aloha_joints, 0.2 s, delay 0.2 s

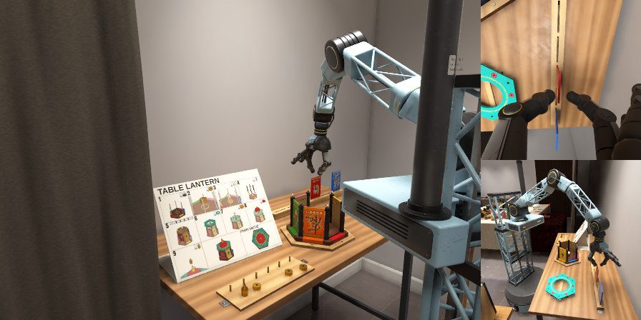R joints -7 56 -23 74 29 51 -48, 896 -84 973, 8 4 -100, 91 41 9, 20, tips 0 -23 176, 30 124 157, 0 21 178, -30 124 157. Torso joints 602. Base. Camera -551 699 1377, 94 -26 -21, -27 -96 -2
[-0.114, 0.984, -0.405, 1.293, 0.505, 0.887, -0.845, 0.13, 0.000, -0.023, 0.176, 0.030, 0.124, 0.157, 0.000, 0.021, 0.178, -0.030, 0.124, 0.157, 0.602, 0.000, 0.000, 0.000]

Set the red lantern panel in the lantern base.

[-0.115, 1.001, -0.400, 1.296, 0.502, 0.865, -0.851, 0.13, 0.000, -0.023, 0.176, 0.030, 0.124, 0.157, 0.000, 0.021, 0.179, -0.030, 0.124, 0.157, 0.602, 0.000, 0.000, 0.000]
